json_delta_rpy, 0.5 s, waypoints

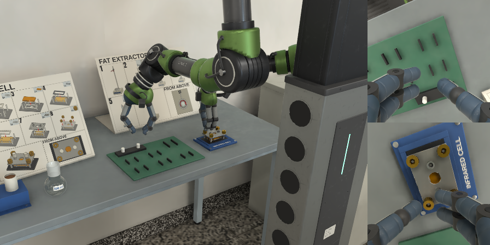R 398 -21 66, -2 -1 -100, -97 23 2, 16, tips 0 -17 145, 12 16 147, -12 16 147. L 361 285 139, 0 0 -100, 45 89 0, 20, tips 0 19 145, 12 -18 147, -12 -18 147. Base. Camera -678 854 681, 75 -53 -40, -57 -82 2

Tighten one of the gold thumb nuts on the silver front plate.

{"right": {"position": {"x": 4.4, "y": 0.3, "z": -3.1}, "rotation": {"roll": 0.6, "pitch": -1.3, "yaw": 31.8}, "grip": 0.13, "thumb": {"thumb_x": 0.0, "thumb_y": -0.2, "thumb_z": 0.1}, "index": {"index_x": 0.0, "index_y": 0.3, "index_z": 0.1}, "middle": {"middle_x": 0.0, "middle_y": 0.4, "middle_z": 0.1}}, "left": {"grip": 0.15, "thumb": {"thumb_x": 0.0, "thumb_y": 0.1, "thumb_z": 0.0}, "index": {"index_x": 0.0, "index_y": 0.7, "index_z": -0.3}, "middle": {"middle_x": 0.0, "middle_y": -0.1, "middle_z": -0.1}}}
